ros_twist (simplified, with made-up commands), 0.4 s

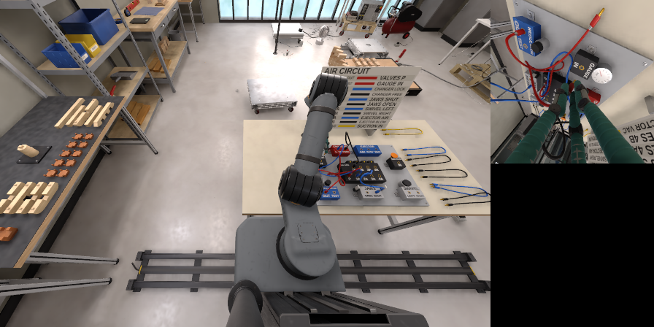R 553 -265 138, -22 -44 -87, 39 78 -49, 15. Base. Head 0 57. Camera 10 169 841, 54 0 -84, 0 -100 0

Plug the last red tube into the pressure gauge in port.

twist: {linear: {x: -0.002, y: -0.003, z: -0.007}, angular: {x: 0.00, y: 0.00, z: 0.00}}
gripper: {position: 0.000}
cmd_vel: {linear: {x: 0.000, y: 0.000}, angular: {z: 0.000}}
head: {pan: 0.00, tilt: 0.00}
